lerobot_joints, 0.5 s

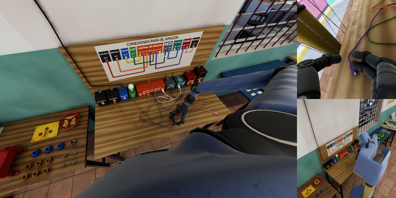R joints 58 74 -103 107 -52 36 125, 365 -353 55, -40 73 -56, 86 9 -51, 25, tips 0 -24 158, 15 23 160, -15 22 160. Torso joints 872. Base. Head -20 54. Camera 122 -35 878, 55 -20 -81, -34 -94 0
{"j1.pos": 57.6, "j2.pos": 73.9, "j3.pos": -102.7, "j4.pos": 107.0, "j5.pos": -51.5, "j6.pos": 35.7, "j7.pos": 124.9, "grip.pos": 16, "thumb_x.pos": 0.0, "thumb_y.pos": -24.5, "thumb_z.pos": 158.3, "index_x.pos": 15.2, "index_y.pos": 22.8, "index_z.pos": 159.8, "middle_x.pos": -15.2, "middle_y.pos": 22.3, "middle_z.pos": 159.9, "t1.pos": 872.1, "forward.pos": 0.0, "left.pos": 0.0, "turn_left.pos": 0.0, "pan.pos": -20.0, "tilt.pos": 54.1}

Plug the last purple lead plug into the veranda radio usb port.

{"j1.pos": 58.4, "j2.pos": 78.6, "j3.pos": -99.9, "j4.pos": 120.7, "j5.pos": -50.3, "j6.pos": 8.7, "j7.pos": 143.2, "grip.pos": 16, "thumb_x.pos": 0.0, "thumb_y.pos": -24.4, "thumb_z.pos": 158.4, "index_x.pos": 15.2, "index_y.pos": 22.9, "index_z.pos": 159.7, "middle_x.pos": -15.2, "middle_y.pos": 22.2, "middle_z.pos": 160.0, "t1.pos": 872.0, "forward.pos": 0.0, "left.pos": 0.0, "turn_left.pos": 0.0, "pan.pos": -20.0, "tilt.pos": 54.1}
